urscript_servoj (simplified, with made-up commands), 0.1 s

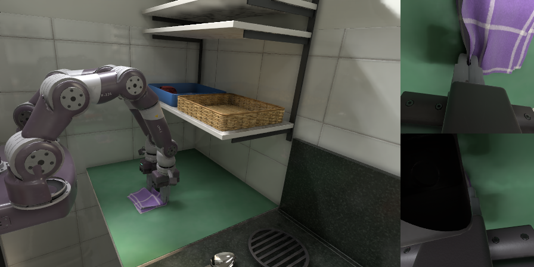R joints -11 31 39 85 9 24 -88, 446 -97 861, 1 6 -100, 100 2 1, 2. L joints -24 42 27 83 11 34 -75, 427 1 859, -11 -6 -99, -99 -1 11, 4. Torso joints 735. Base. Camera 100 -836 1415, 53 79 -33, 84 -54 6
right: servoj([-0.2003, 0.5467, 0.6753, 1.4818, 0.1490, 0.4199, -1.5312])
right: rq_move(248)
left: servoj([-0.4168, 0.7261, 0.4700, 1.4442, 0.1901, 0.5855, -1.3014])
left: rq_move(243)
set_torso([0.735])
set_base([0.000, 0.000, 0.0000])

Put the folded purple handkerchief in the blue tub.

right: servoj([-0.2012, 0.4935, 0.6588, 1.5125, 0.1339, 0.4580, -1.5143])
right: rq_move(255)
left: servoj([-0.4181, 0.6749, 0.4553, 1.4704, 0.1766, 0.6266, -1.2850])
left: rq_move(238)
